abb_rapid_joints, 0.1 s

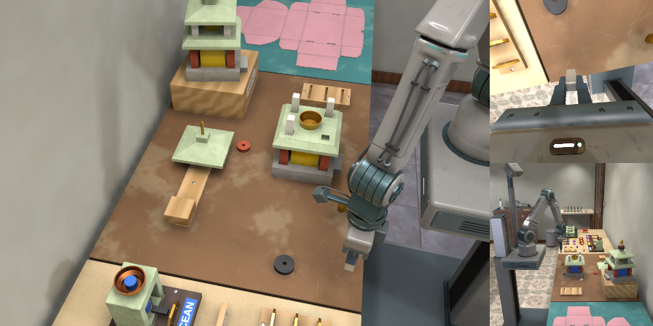R joints -48 34 6 125 -9 22 68, 302 327 97, 0 0 -100, -10 -100 0, 17. Torso joints 584. Base. Camera 383 860 873, 18 -67 -72, -96 -26 0
MoveAbsJ [-48.2,33.6,6.2,124.6,-9.4,22.3,67.5], vmax, fine, tool0;
g_MoveTo 16.8;
Set_torso [584.3];
Set_base [0.0,0.0,0.0];

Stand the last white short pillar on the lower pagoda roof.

MoveAbsJ [-39.2,28.1,8.5,129.6,-9.4,22.9,59.4], vmax, fine, tool0;
g_MoveTo 8.8;
Set_base [-0.1,0.0,0.0];
